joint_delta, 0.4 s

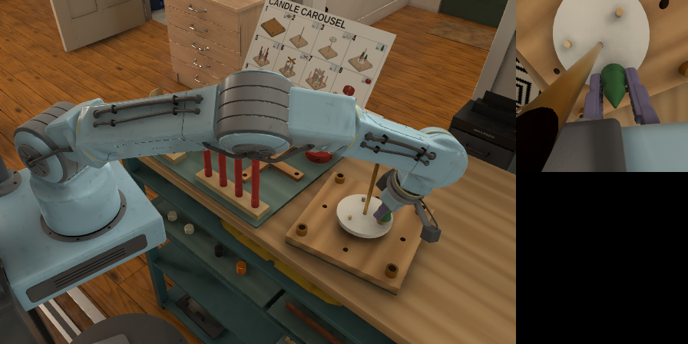R joints 63 64 42 70 -47 83 -142, 531 -369 84, -2 33 -94, 100 5 0, 26. Torso joints 586. Base. Camera -30 -710 710, 45 61 -65, 81 -59 1

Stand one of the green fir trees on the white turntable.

R500500500500500500500515
